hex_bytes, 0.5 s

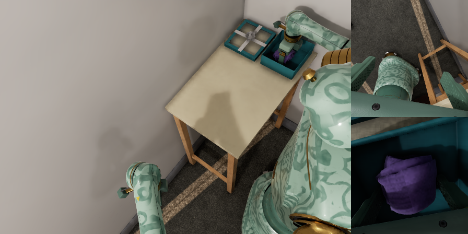R 334 1136 839, 0 100 -1, 64 1 77, 88. L -203 980 213, 0 100 0, -7 0 100, 110. Base. Camera 1161, -13 89 44, 99 15 0

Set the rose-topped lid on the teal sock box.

73480436280080080032A800800800800800800000800800800
